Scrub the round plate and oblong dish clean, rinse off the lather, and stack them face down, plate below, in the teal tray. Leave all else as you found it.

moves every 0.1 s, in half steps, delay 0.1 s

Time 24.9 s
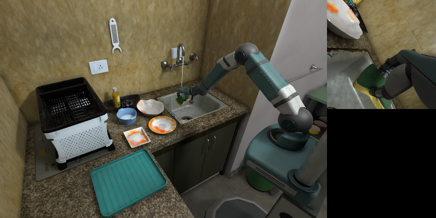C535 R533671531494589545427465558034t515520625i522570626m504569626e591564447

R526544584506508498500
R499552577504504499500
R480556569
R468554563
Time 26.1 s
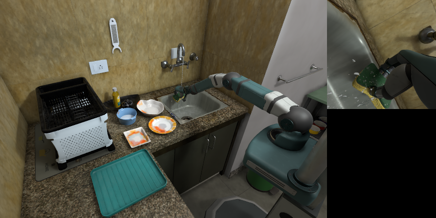C535 R528689568498587549430463562034t515520625i522570626m504569626e589605463

hold
R500500500
hold
hold
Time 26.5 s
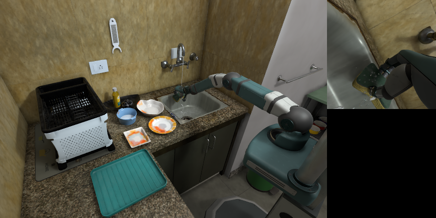C535 R528688568498587550430463562034t515520625i522570626m504569626e589604462

R500500500500500500500
hold
hold
hold
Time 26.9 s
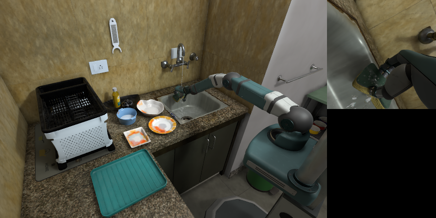C535 R528688568498587550430463561034t515520625i522570626m504569626e589605463

hold
hold
hold
hold
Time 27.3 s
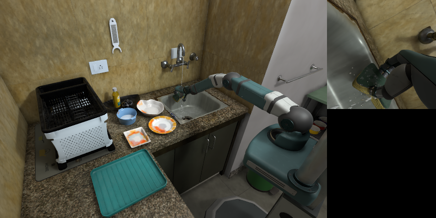C535 R528688568498587550430463561034t515520625i522570626m504569626e589605463

hold
hold
R519500470
R536496439
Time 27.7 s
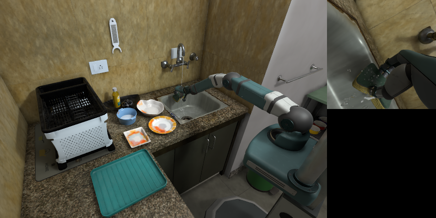C535 R528688568498587550430463561034t515520625i522570626m504569626e589605463

R543480425496502501500
R541466432488504501500
R535450444482508504500
R530436454480510503500
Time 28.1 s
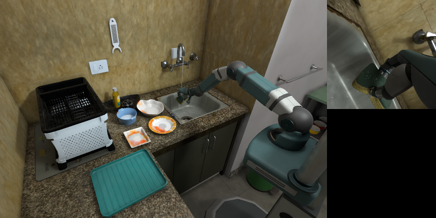C535 R536685555497588547432464563034t515520625i522570626m504569626e591586459

R525426457478510505500
R518426455477510503500
R497442444478504502500
R471458431481498502500
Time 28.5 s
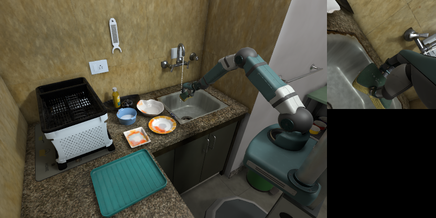C535 R541671545497594534437472573034t515520625i522570626m504569626e595568453

R448476424484494500500
R437488423487490500500
R432494421489488499500
R431494419489486499500
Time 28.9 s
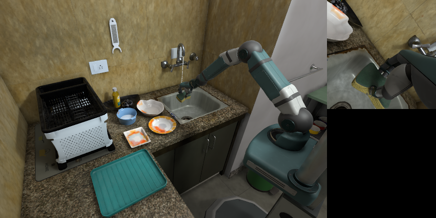C535 R532665529495597523435480573034t515520625i522570626m504569626e593560445

R433494415490486497500
R435494414490488497500
R438494411489488499500
R441496409489488496500
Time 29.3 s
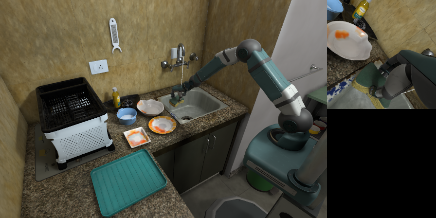C535 R518664512495599516428486568034t515520625i522570626m504569626e588557438

R444494409490488497500
R447494407490488497500
R450494404489488496500
R451494406491486495500
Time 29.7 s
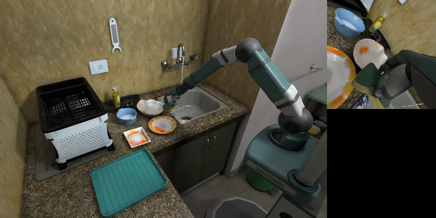C535 R507663493496600508422492562034t515520625i522570626m504569626e584554430

R453496405491486495500
R457504409492488496500
R469526438493492498500
R485546468496496498500
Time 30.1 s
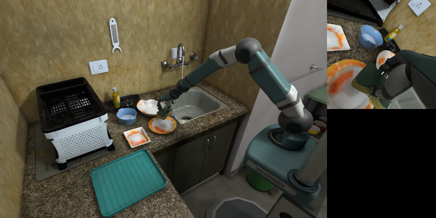C535 R497662473499600502416498554034t515520625i522570626m504569626e580553423

R493538488
hold
hold
hold
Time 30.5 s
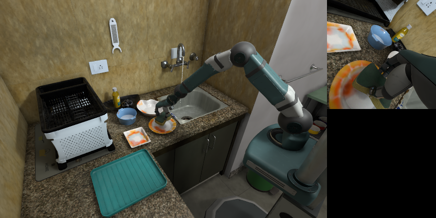C535 R495669469500600500415500553034t515520625i522570626m504569626e576556423

hold
R530514484488500481500
R556530468477498462500
R553544471479498463500
